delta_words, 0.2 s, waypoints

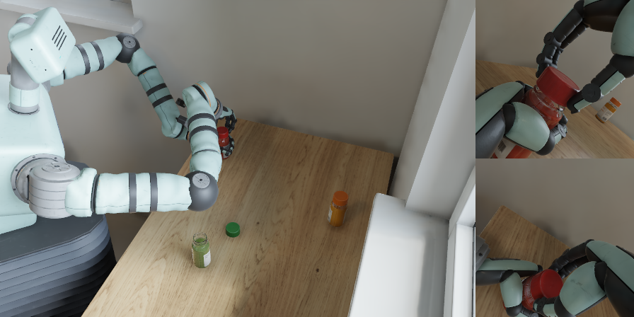R -47 900 1106, -1 100 0, 69 1 72, 31, tips 12 16 104, 18 61 105, 4 59 105. L -28 949 1071, 46 13 -88, -88 0 -47, 0, tips 14 -36 100, 20 -44 101, 4 -34 99. Camera 997, 0 67 74, 100 0 0

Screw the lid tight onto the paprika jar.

R right 2 away 1 cw 23 close 15t504529491i499483495m500491497 L down 2 tipaway 0t502477488i497511495m500506496
